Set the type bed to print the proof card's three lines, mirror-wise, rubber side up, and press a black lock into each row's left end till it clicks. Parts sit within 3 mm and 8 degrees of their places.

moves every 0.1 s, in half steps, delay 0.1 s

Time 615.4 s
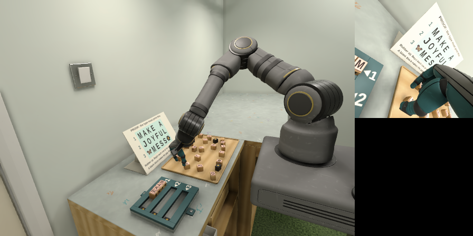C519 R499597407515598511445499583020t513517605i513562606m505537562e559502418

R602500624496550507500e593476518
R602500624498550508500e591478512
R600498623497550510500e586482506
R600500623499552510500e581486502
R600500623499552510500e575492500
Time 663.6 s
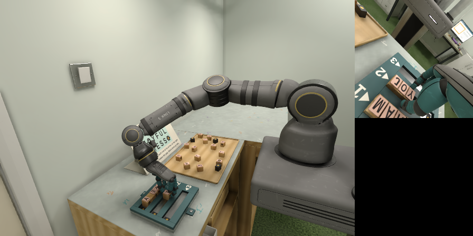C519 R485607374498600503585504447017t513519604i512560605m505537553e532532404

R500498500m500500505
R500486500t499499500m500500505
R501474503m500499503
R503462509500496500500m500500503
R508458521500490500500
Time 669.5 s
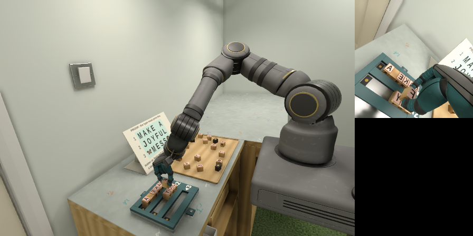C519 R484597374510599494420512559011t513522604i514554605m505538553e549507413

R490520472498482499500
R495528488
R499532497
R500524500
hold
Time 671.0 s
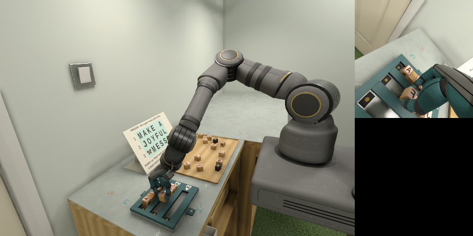C519 R482605369513599493415515550011t513523604i513554605m505538553e543512411

R498504506
R499502504501500503500
R501502503504500508500
R506502500508500515500
R508502500511500518500
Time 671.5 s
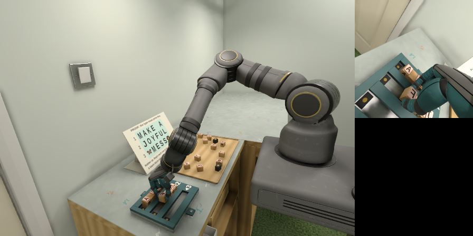C519 R482606369510599494415512551011t513523604i513554605m505538553e543513411

R508502500508500515500
R506500502t501507498i501493498
R503502503t500502500i500498500
Rt500499500i500501500
Rt500498500
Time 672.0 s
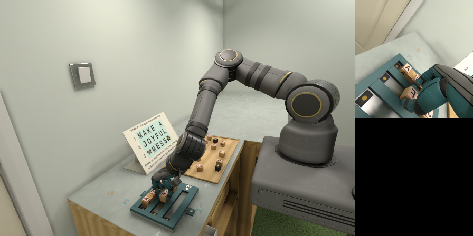C519 R482607370502600498414503551012t513522604i512556605m505538553e543512411

Rt500498500i500501500
Rt500497500i500502500
Rt500497500i500503500
Ri500503500m500500501
Ri500503500m500499504
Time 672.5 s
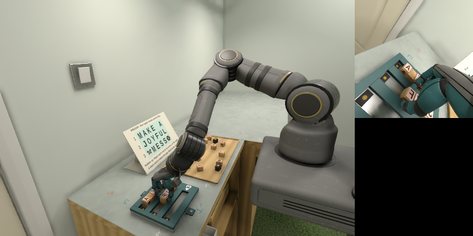C519 R482607370503600498414503551017t513519604i512558605m505538553e543512411

Rm500500505
R500498500i500502500m500500505
R500486500m500500505
R501474503m500499504
R505462510500506500500m500499503e517480505
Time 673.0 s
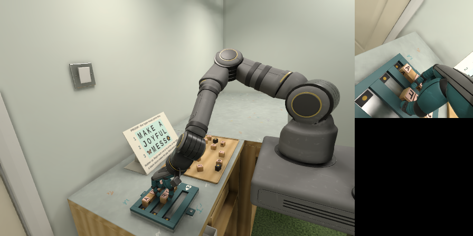C519 R482606370503600498414503551019t513518604i512562605m505537560e543512410

R509458519500514500500m500500502e522476509
R520462544500530500500e529476513
R531468568502548501500e531476514
R547480598502572501500e536480520
R557490620502588501500e537486522
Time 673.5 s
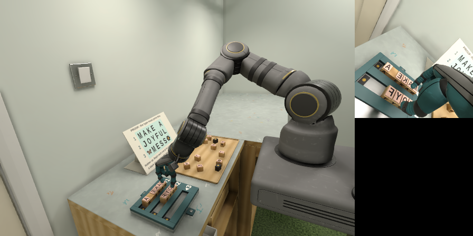C519 R486598378502600498426503567019t513518604i512562605m505537562e548507412

R565496635500600500500e540492527
R569500643502604501500e540496527
R569500647502608501500e541500530
R569500647503608499500e539504529
R569498647503608499500e539510529
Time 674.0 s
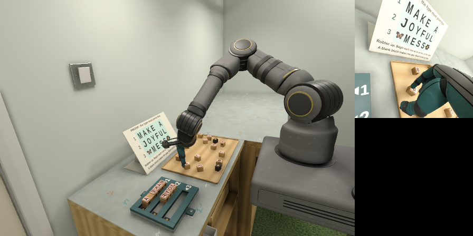C519 R500597407499600498492502600019t513518604i512562605m505537562e557505418

R569500647503608499500e537514528
R568500645503606499500e537522530
R568500645501606498500
R568500645501606498500
R569502643501606498500
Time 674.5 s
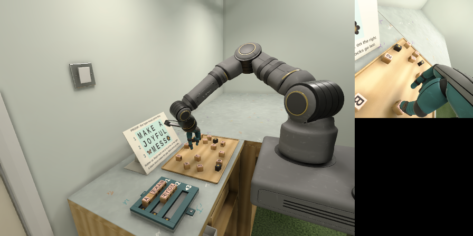C519 R515597439499600499567502575019t513518604i512562605m505537562e565508425

R564506637503602499500
R559510627503594499500
R550516608503578499500
R542518586503562499500
R529520561502544501500
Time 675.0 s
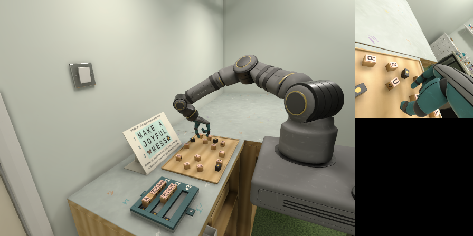C519 R528599466500600499599500513019t513518604i512562605m505537562e567519430

R517518539502528501500
R507512519
hold
R501502503
R501500503500500500500
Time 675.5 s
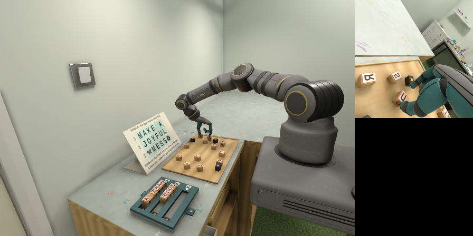C519 R531602473499600500600501497019t513518604i512562605m505537562e565526431

hold
R500498500
hold
hold
R500516500
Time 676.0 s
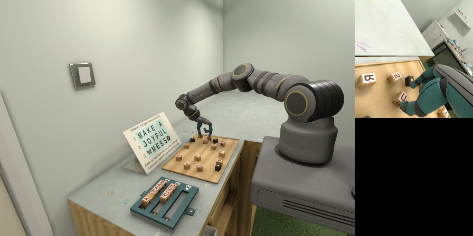C519 R531602473500600500600500497019t513518604i512562605m505537562e565526431

R500534500500502500500t500502500i500497500
R498542499t500504500i500495500
R498538499
R498524499i500495500
R500512500t500503500i500495500
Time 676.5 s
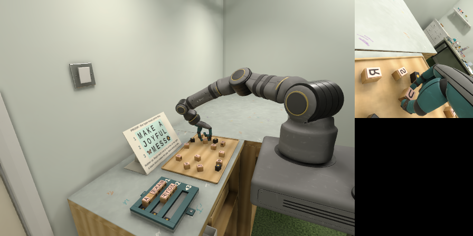C519 R531609473500600500600500496013t513521604i513557605m505537562e563531431

Ri500495500
Rt500499500i500498499
R500492500t500504499i501495498m500500499
R500482500t501509498i502492497m500500497
R499464497500498500500t501511498i502491498
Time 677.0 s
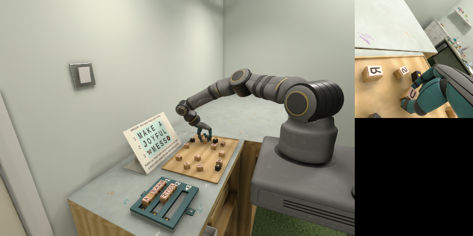C519 R531609473500600500600500496012t513521604i513554605m505537561e563530431

R497450491500494500500i501492498m500500497
R487446473500480500500i501491498m500500497e521454500
R478450451500466500500
R464462422499446502500m500500497
R452472397499428504500
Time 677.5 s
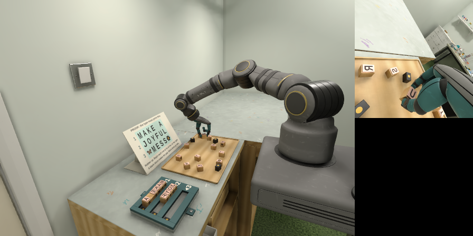C519 R528600468499600500600501509011t513522604i513554605m505537557e566523431

R444484376497414503500
R438492363497404503500m500500498
R433498358497400503500e485458474
R434500356495398503500e480468477
R433500358495400503500m500501498e474478477
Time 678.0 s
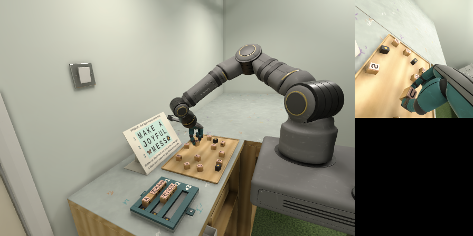C519 R514597437497600498566504575011t513522604i513554605m506537554e566508425

R433500358493400502500e468482475
R431500357493400502500e462488474
R431500357493398502500e460492473
R431500357494398500500e456498472
R431500357494400500500e455504471
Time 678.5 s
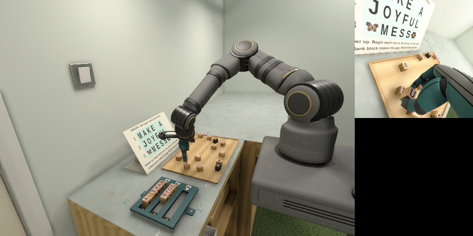C519 R499597406501600493496507600011t513522604i513554605m506538552e557505419

R432500355494400498500e453510471
R433500358494400498500e453514471
R437500367494406498500e455516471
R441498381496414499500e458516472
R451500403496430499500e465518477
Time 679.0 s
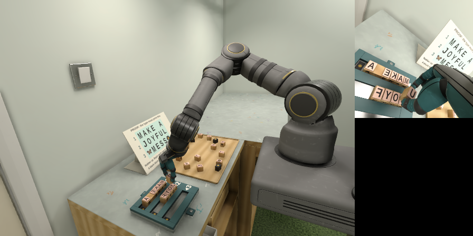C519 R486597378508599492436511576011t513522604i513554605m506538552e549507414

R463504424496446499500
R476510450498466499500
R486518472498480499500
R493528489
R499532497497496501500t502510497
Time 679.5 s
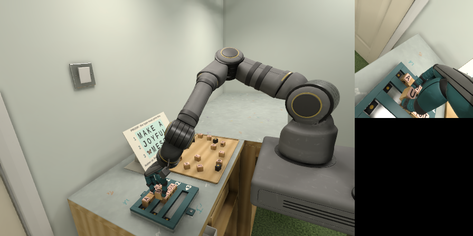C519 R479600364511599494414513550011t513522604i513554605m506538552e542512409

R500524500
hold
hold
R501500503
hold
R501500503
